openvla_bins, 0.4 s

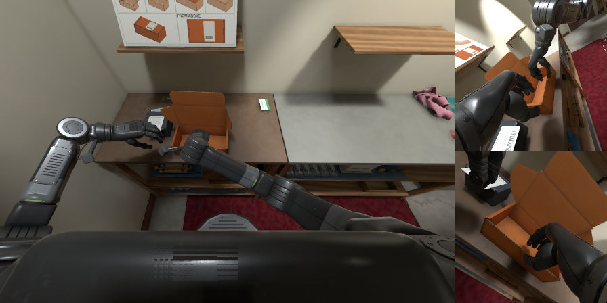R -128 -23 671, -1 39 92, -11 -91 39, 23, tips 15 29 124, 21 66 125, 4 69 125, -12 68 121, -28 70 109. L -290 -33 600, 37 34 86, -86 49 18, 35, tips 15 -22 124, 21 -72 125, 4 -72 125, -13 -72 122, -27 -74 109. Base. Head 0 58. Camera 1410, 0 -52 -86

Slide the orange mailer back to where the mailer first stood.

127 142 151 128 128 128 44 128 134 126 128 124 127 128 127 127 128 126 128 128 127 128 107 124 130 123 124 143 92 128 128 128 128 128 128 128 128 128 128 128 128 128 128 128 128 128 128 128 128
